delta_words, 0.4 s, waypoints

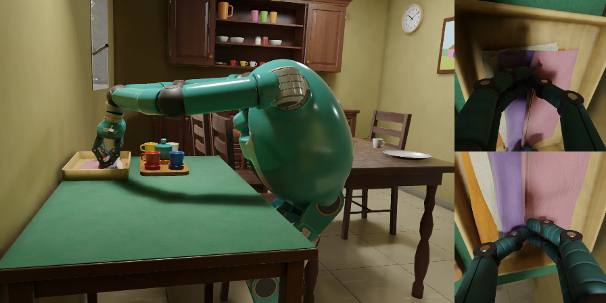R -460 275 1449, -20 98 -4, -95 -21 -24, 0, tips 0 -7 145, 12 3 146, -12 4 147. L -421 278 1277, -21 98 -6, -95 -21 -23, 0, tips 0 5 146, 12 -8 147, -12 -7 147. Base. Camera 1105, 1 17 98, 100 -4 0

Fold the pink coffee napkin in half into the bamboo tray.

R right 5 away 2t500522487i500484491m500481490 L right 6 down 1 away 1 tipaway 0t500475485i500520490m500520489
